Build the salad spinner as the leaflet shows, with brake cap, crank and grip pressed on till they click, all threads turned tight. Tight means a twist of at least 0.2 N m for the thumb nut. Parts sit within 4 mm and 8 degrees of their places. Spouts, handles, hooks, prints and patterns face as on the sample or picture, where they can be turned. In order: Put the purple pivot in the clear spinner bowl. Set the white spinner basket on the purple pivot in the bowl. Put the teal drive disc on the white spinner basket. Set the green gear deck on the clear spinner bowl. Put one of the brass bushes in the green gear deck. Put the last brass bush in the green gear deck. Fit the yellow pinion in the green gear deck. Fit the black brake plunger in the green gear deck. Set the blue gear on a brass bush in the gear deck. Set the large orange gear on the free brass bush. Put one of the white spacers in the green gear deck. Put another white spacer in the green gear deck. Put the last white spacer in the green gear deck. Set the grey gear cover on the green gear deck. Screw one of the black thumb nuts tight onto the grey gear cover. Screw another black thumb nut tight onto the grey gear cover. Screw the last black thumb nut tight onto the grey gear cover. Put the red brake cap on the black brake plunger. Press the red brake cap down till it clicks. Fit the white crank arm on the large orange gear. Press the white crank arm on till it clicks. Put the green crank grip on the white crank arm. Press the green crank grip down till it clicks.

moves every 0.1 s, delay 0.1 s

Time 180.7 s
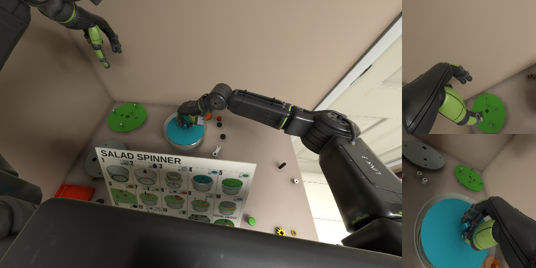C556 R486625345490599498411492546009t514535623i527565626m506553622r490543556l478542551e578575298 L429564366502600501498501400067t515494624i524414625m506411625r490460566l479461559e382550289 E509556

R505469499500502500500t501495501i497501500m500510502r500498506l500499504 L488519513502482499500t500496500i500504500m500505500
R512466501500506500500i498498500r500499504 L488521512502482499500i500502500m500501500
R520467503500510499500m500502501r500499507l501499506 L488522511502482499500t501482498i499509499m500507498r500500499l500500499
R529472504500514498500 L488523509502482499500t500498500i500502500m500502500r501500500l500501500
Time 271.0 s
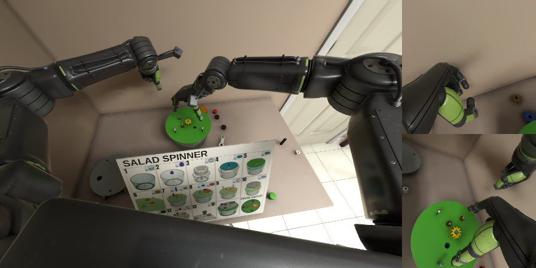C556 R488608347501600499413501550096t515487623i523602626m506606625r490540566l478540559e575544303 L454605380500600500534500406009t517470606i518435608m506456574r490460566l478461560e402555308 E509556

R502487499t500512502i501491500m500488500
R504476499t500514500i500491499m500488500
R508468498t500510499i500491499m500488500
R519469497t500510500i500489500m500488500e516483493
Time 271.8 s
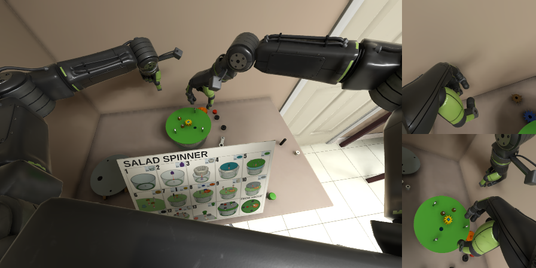C556 R504593345500600500414500551043t515518624i524576625m506577625r490540566l478540559e588536298 L454605380500600500534500406009t517470606i518435608m506456574r490460566l478461560e402555308 E509556

R553507494500501500500t500508500i500495500m500495500e539510477
R552511494t500503500i500496500m500495500e534511477
R552514494499501500500t500503500e532511475
R551517494499502500500t501509497i499494498m500494498r500500499l501500499
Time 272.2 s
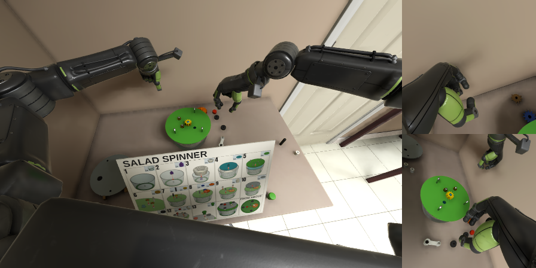C556 R526597343500600500415500552027t515526625i524567625m506568625r490540566l478540559e605540288 L454605380500600500534500406009t517470606i518435608m506456574r490460566l478461560e402555308 E509556

R550519494t500501500i500499500m500499500r500500501l501499500
R549521495500501499500t500499500r500500501
R548522495l500500501
R548522495500501500500e519513475
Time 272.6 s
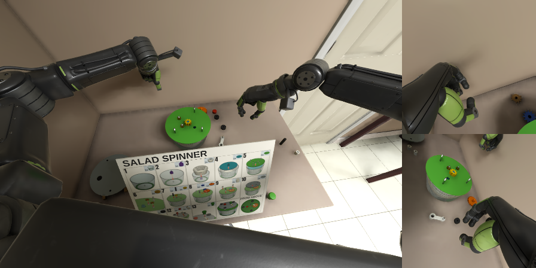C556 R548606341500600500416501554022t515528624i524566625m506566625r490540566l479539559e617546276 L454605381500600500534500406009t517470606i518435608m506456574r490460566l478461560e402555308 E509556

R548522495e517511474
R549521494500501500500e514512476
R549520494500502500500e512512477
R549519495e509510481
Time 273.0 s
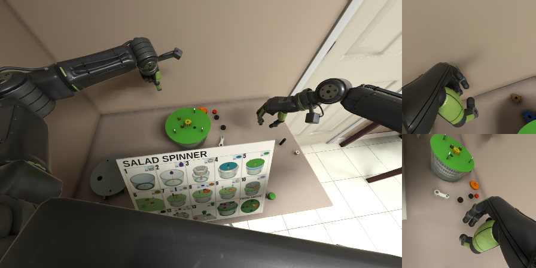C556 R569616339500600500417500555023t515528624i524566625m506566625r490540566l479539560e624552265 L454605381500600500534500406009t517470606i518435608m506456574r490460566l478461560e402555308 E509556

R548522495500501499500e507508484
R544524495500501499500
R538524496500501500500
R528519497
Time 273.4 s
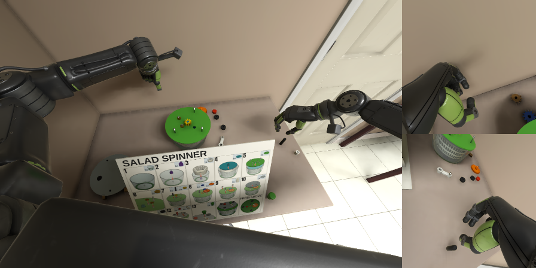C556 R589626337500600500418500557023t515528624i524566625m506566625r490540566l479539560e628556257 L454605381500600500534500406009t517470606i518435608m506456574r490460566l478461560e401555309 E509556

R517514497
R507506498
hold
hold
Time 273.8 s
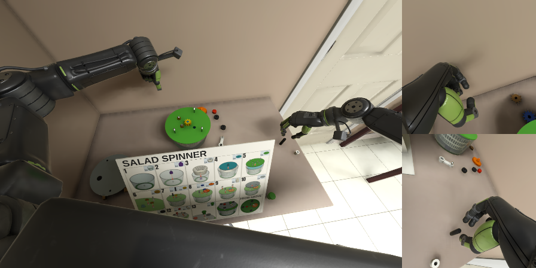C556 R595631336500600500418500557023t515528624i524566625m506566625r490540566l479539560e628559255 L454605381500600500534500406009t517470606i518435608m506456574r490460566l478461560e401555309 E509556

R499499499
hold
R499503499
R499507498501501500500
R499512498
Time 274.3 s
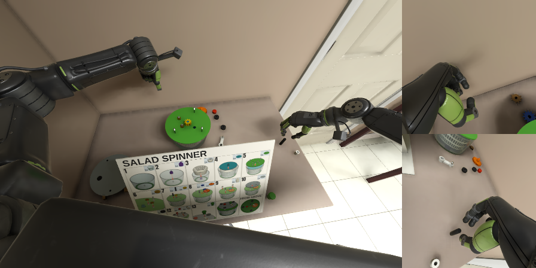C556 R595632336500600500418500557023t515528624i524566625m506566625r490540566l479539560e628559256 L454605381500600500534500406009t517470606i518435608m506456574r490460566l478461560e401555309 E509556

R499515498
R498515498
R499511499
R499507499
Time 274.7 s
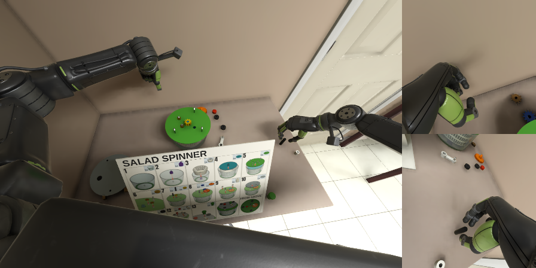C556 R595638336500600500418500558023t515528624i524566625m506566625r490540566l479539560e627562256 L454605381500600500534500406009t517470606i518435608m506456574r490460566l478461560e401555309 E509556

R499503499
hold
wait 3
R499499500
R498499500
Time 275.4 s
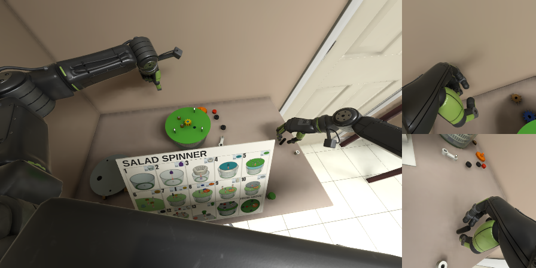C556 R595641336500600500418500558023t515528624i524566625m506566625r490540566l479539560e627563256 L454605381500600500534500406009t517470606i518435608m506456574r490460566l478461560e401555309 E509556

hold
hold
hold
Rt500504501i500495500m500495500
hold
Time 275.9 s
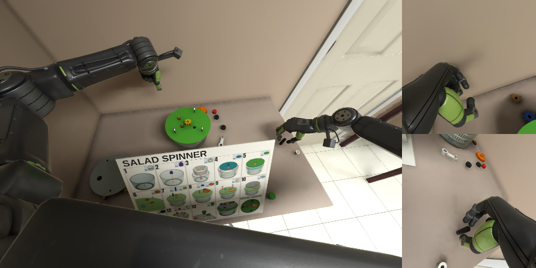C556 R595641336500600500418500558023t515528624i524566626m506566625r490540566l479539560e627563257 L454605381500600500534500406009t517470606i518435608m506456574r490460566l478461560e401555309 E509556

Rt500505500i500494500m500495500
Rt500506500i500494500m500495500
Rt500506500i500494500m500495500
Rt500505500i500494500m500494500
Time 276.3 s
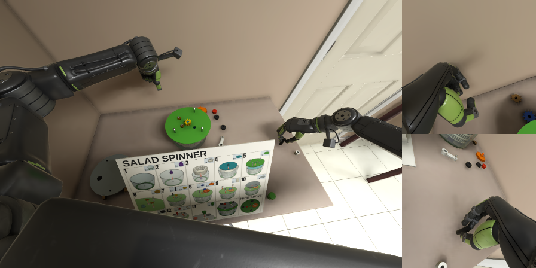C556 R595641336500600500418500558009t515534625i524558626m506559626r490540566l479539560e627563257 L454605381500600500534500406009t517470606i518435608m506456574r490460566l478461560e401555309 E509556

Rt500502500i500494500m500494500
Rt500504499i499498499m500499499
Rt501509497i499497498m500498498r500500498l500500498
Rt501512496i499497498m500497498r500500497
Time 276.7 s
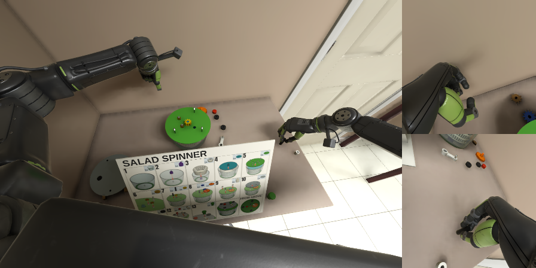C556 R595640336500600500418500558005t515535625i524554626m506556626r490540566l479539560e627563257 L454605381500600500534500406009t517470606i518435608m506456574r490460566l478461560e401555309 E509556

Ri499495498m500496498r500500497l501500497
Rt500509497r500500497
Rr500500497l501501497
Rr500500497
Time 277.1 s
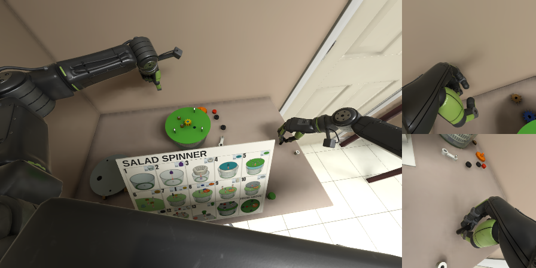C556 R595641336500600500418500558003t515537624i524555626m506556626r490540562l479539557e627563257 L454605381500600500534500406009t517470606i518435608m506456574r490460566l478461560e401555309 E509556

R500497499
R500493499r500500497l500500498
R498485499
R495475499e502488500
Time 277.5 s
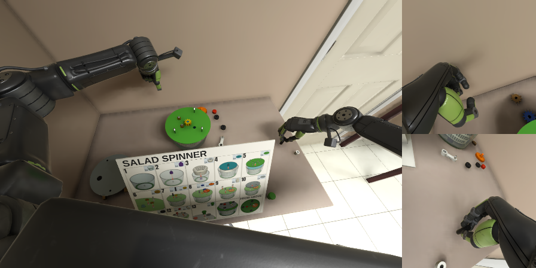C556 R595639336500600500418500558003t515537624i524555626m506556625r490540559l479540554e627563256 L454605381500600500534500406009t517470606i518435608m506456574r490460566l478461560e401555308 E509556

R488467500500500499500t501508497r500501498l500501498e502483501
R477462501
R467464501
R460467501500499500500r499501499l500501499
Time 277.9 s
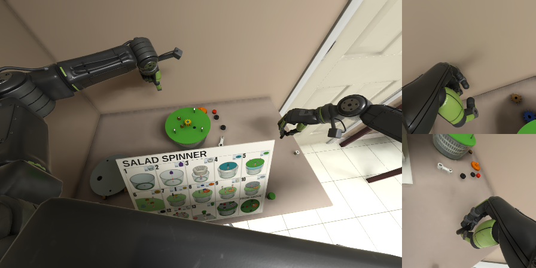C556 R588625336501600501418500558003t515537624i524555626m506556625r490541557l478541552e628557256 L454605381500600500534500406009t517470606i518436608m506456574r490460566l478461560e401555309 E509556

R455471502
R453474502e492488519
R452476502r500502499e490487522
R451478502e488488523
